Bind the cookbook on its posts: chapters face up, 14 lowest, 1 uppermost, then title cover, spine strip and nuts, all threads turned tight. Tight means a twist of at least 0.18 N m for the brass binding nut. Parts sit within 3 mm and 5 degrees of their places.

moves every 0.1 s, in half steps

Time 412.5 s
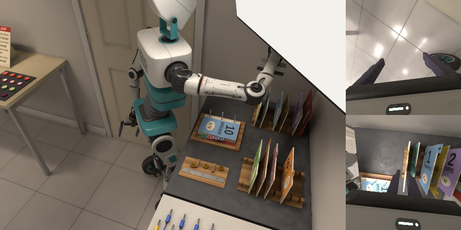C541 R621709537495600506593507464022e586663471 L407868602468594489588534534128e436730615

R508562503488494495500
R503570501
R500560500
R498534501500500500500
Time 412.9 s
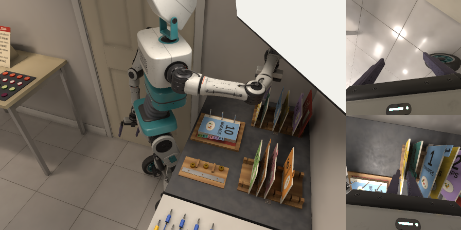C541 R622723537498600501594503466022e586666473 L407868602468594489588534534128e436730615

hold
R500500500
hold
R500500500500500500478
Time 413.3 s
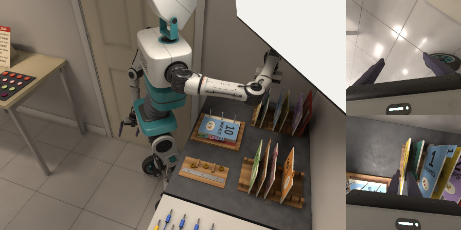C541 R622724537498600501594502466022e586666473 L407868602468594489588534534128e436730615

hold
hold
hold
hold
hold
